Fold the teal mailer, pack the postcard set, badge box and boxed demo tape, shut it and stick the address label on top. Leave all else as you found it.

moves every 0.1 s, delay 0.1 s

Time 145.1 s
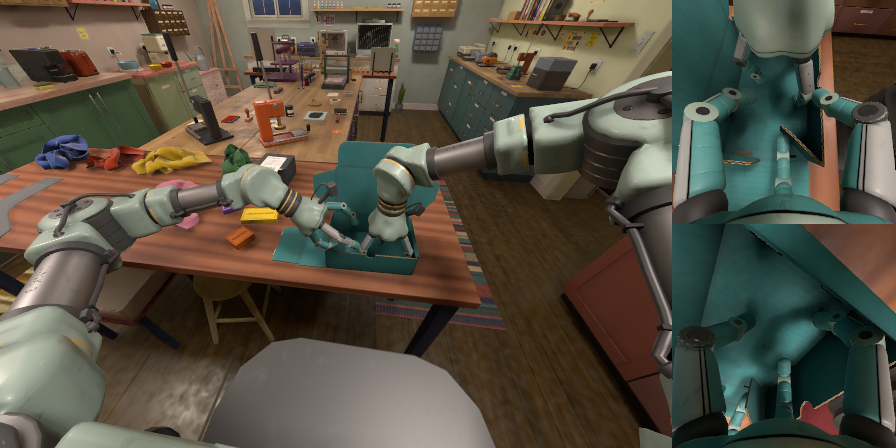C543 R530612345500600499493499400072t500456646i539522647m463522646e581521309 L509598346580560495524460412072t500544647i538479646m462476646e398565319

L509503476499509493500m501502500
L504502481
L502500488m500502500
Ri492501501m490502502 Lm499504500
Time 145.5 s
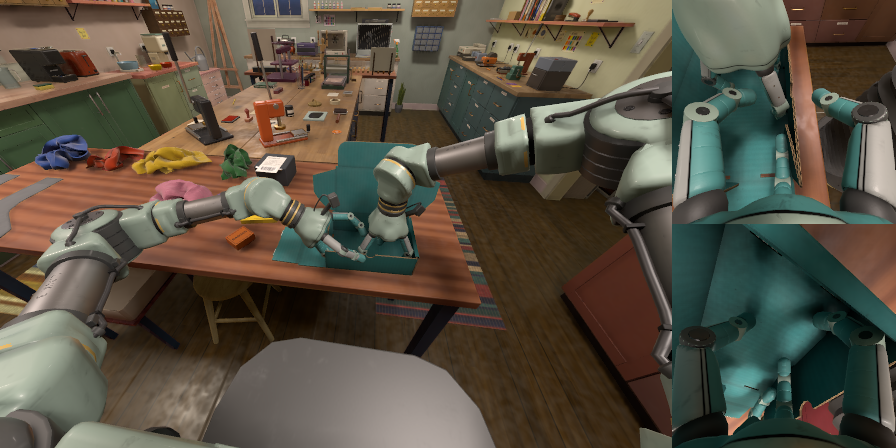C543 R530612345500600499493499400072t500456647i539522647m463522647e581521309 L511598338583553486512458410071t500544647i538479646m464474646e398570318

L500500501500499501500m499505501
L497499514500496503500
Ri492500501 L490497527500491507500m498506501
Rm490502502 L475495535500485511500m497506500e491473499
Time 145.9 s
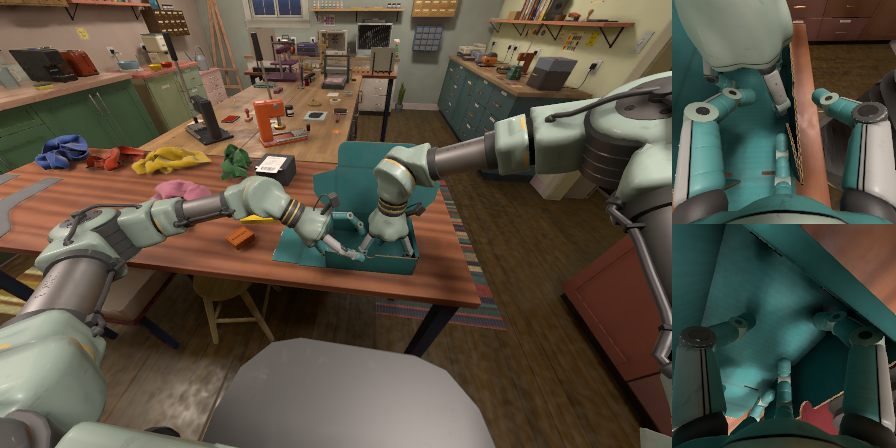C543 R530612345500600499493499400072t500456647i538522647m463522647e581521309 L511598340583555489515459410071t500544647i538479646m464477647e398570318

Rm490502502 L460494534500481513500
L447493528500480510500m499500499
L440493521500481506500m500497500
L436494516500483502500
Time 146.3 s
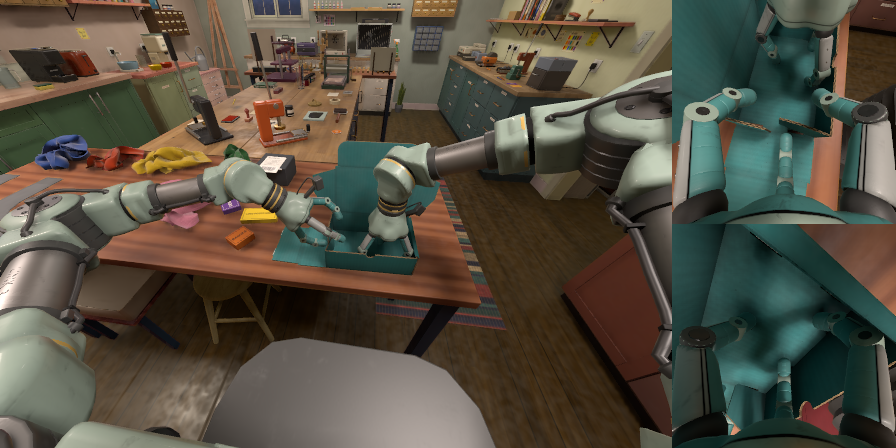C543 R530612345500600499493499400072t500456647i538522647m462522647e581521309 L493596353574566509543463418071t500544647i538479646m462480647e388559313

Rm489502502 L435494513500484499500
L435496511500486498500
L441502510501487498500
L458514507501491499500
